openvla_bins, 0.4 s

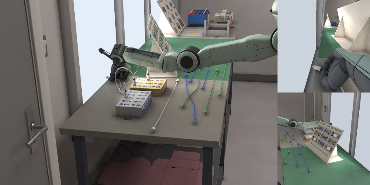R -132 -65 2112, -38 75 54, 50 -32 80, 0, tips 23 47 128, 25 67 131, 8 52 90, -14 48 79. Base. Camera 673, -4 -94 -35

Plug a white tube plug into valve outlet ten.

128 128 128 128 128 128 0 129 130 128 128 128 128 128 128 128 128 128 128 128 128 128
